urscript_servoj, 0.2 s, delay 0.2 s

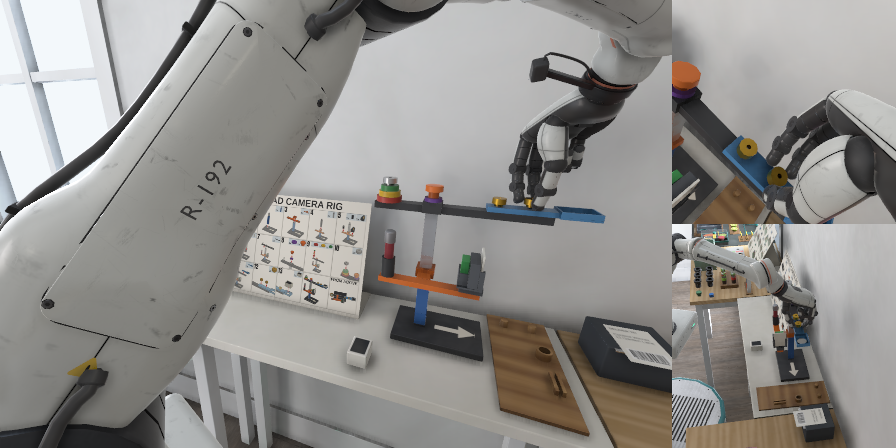R joints 22 30 63 12 79 -86, 744 -134 355, 3 2 -100, 83 55 3, 21, tips 22 43 177, 37 86 178, 4 84 178, -14 59 88, -30 57 80. Torso joints 472. Camera 74 -211 481, 72 62 -31, 65 -76 1
servoj([0.3803, 0.5153, 1.0973, 0.2048, 1.3799, -1.4943])
rq_move(216)
set_thumb([0.022, 0.043, 0.177])
set_index([0.037, 0.086, 0.178])
set_middle([0.004, 0.084, 0.178])
set_ring([-0.014, 0.059, 0.088])
set_little([-0.030, 0.057, 0.080])
set_torso([0.472])

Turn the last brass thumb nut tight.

rq_move(255)
set_thumb([0.017, 0.059, 0.174])
set_index([0.036, 0.070, 0.176])
set_middle([0.013, 0.080, 0.176])
set_ring([-0.014, 0.060, 0.087])
set_little([-0.030, 0.058, 0.080])
